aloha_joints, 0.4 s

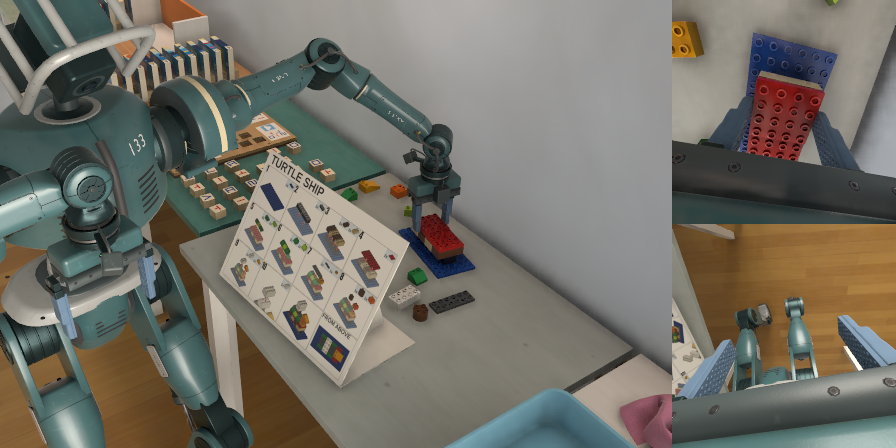R joints 116 41 -87 121 -62 97 -98, 329 -127 1111, 0 0 -100, 0 -100 0, 110. L joints 44 99 -84 70 -67 56 124, 228 700 819, 1 1 -100, 35 94 1, 64. Torso joints 389. Base. Camera 1105 -446 1795, -59 57 -57, 69 73 1
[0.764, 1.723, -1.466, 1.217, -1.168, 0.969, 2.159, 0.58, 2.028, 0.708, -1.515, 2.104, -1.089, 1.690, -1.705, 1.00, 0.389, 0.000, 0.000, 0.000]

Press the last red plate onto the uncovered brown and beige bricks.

[0.750, 1.687, -1.492, 1.190, -1.154, 0.938, 2.151, 0.45, 2.031, 0.698, -1.514, 2.095, -1.085, 1.693, -1.704, 1.00, 0.387, 0.000, 0.000, 0.000]
